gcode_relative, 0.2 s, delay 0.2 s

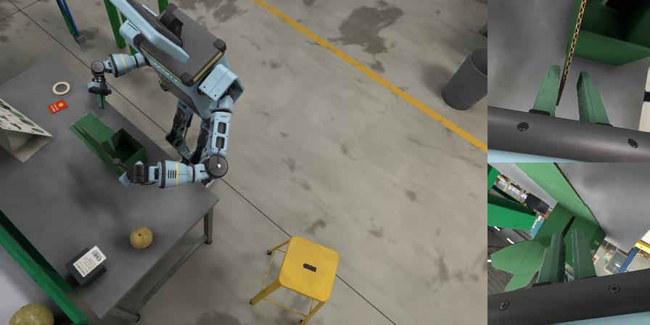R 345 -323 63, 56 75 -34, -69 21 -69, 10. L 535 173 227, 1 -58 -82, -100 -4 1, 22. Base. Camera 772 908 1647, -40 -25 -88, -67 74 9

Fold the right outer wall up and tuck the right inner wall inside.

T2 G91 G1 X0.0 Y0.0 Z0.0 A0.0 B0.0 C0.0 S0.0
